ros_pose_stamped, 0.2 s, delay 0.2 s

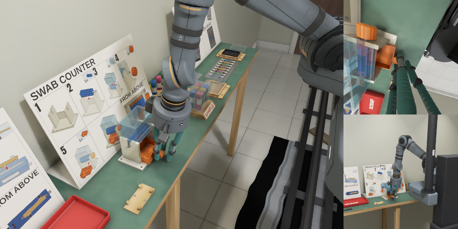R 554 71 35, 17 0 -99, -51 -86 -9, 26. Camera 250 584 636, 37 -70 -61, -89 -46 -1
pose: {position: {x: 0.5540, y: 0.0706, z: 0.0346}, orientation: {x: -0.960, y: 0.265, z: -0.083, w: 0.024}}
gripper: {position: 0.0258}

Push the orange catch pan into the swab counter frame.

pose: {position: {x: 0.5833, y: 0.0704, z: 0.0336}, orientation: {x: -0.960, y: 0.266, z: -0.087, w: 0.024}}
gripper: {position: 0.0130}
